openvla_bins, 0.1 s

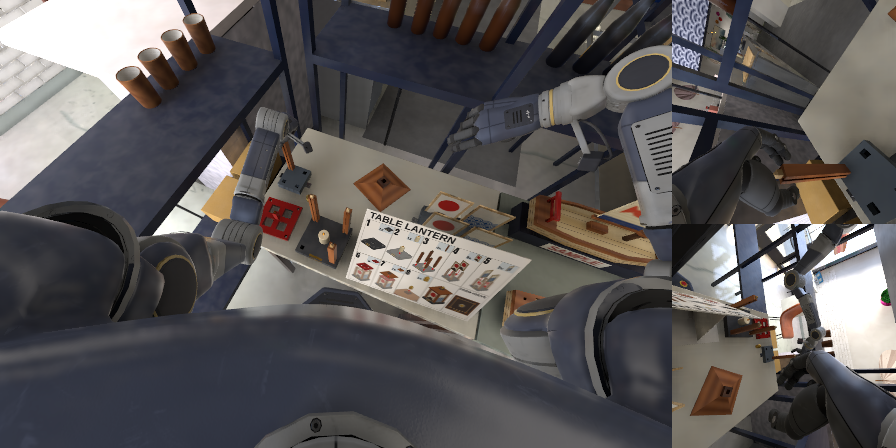R 300 -188 515, -10 -12 99, -98 20 -8, 35, tips 15 22 124, 24 72 125, 6 72 126, -10 40 66, -21 39 59. L -183 -297 792, -39 20 90, -40 84 -36, 36, tips 15 -21 124, 24 -72 125, 6 -72 125, -10 -40 66, -21 -39 59. Base. Head 8 67. Camera 805, 0 -39 -92

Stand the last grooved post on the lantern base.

128 128 128 128 128 128 93 128 128 128 128 128 128 128 128 128 128 128 128 128 128 128 128 128 128 128 128 128 78 128 123 128 128 131 128 128 132 128 128 128 128 128 128 128 128 128 128 128 128
